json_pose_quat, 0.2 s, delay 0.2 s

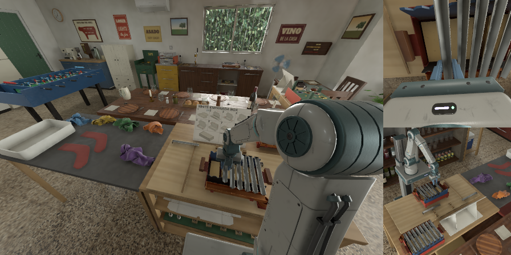R 454 76 162, 8 0 -100, -2 -100 0, 23. Base. Camera 9 167 726, 79 16 -59, 20 -98 0
{"arm": {"position": [0.454, 0.076, 0.162], "rotation": [0.001, -0.999, 0.008, -0.038], "gripper": 0.023}, "base": [0.000, 0.000, 0.000]}

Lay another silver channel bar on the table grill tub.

{"arm": {"position": [0.449, 0.072, 0.150], "rotation": [0.000, -0.999, 0.012, -0.040], "gripper": 0.010}}
